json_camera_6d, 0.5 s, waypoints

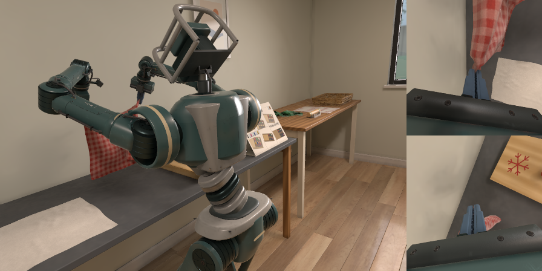R -332 -179 1377, -28 78 56, 95 32 3, 2. L -542 -100 1156, -27 80 53, 53 59 -61, 2. Base. Camera 1336, -8 -97 -25
{"right": {"position": [-0.332, -0.179, 1.377], "rotation": [0.153, -0.542, 0.827, 0.947, 0.318, 0.034], "gripper": 0.002}, "left": {"position": [-0.542, -0.100, 1.156], "rotation": [0.801, -0.120, 0.587, 0.533, 0.588, -0.608], "gripper": 0.002}, "base": [0.000, 0.000, 0.000]}

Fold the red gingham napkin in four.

{"right": {"position": [-0.334, -0.180, 1.380], "rotation": [-0.179, -0.629, 0.757, 0.939, 0.122, 0.323], "gripper": 0.005}, "left": {"position": [-0.543, -0.100, 1.155], "rotation": [0.800, -0.120, 0.587, 0.534, 0.589, -0.607], "gripper": 0.000}, "base": [0.000, 0.000, 0.000]}
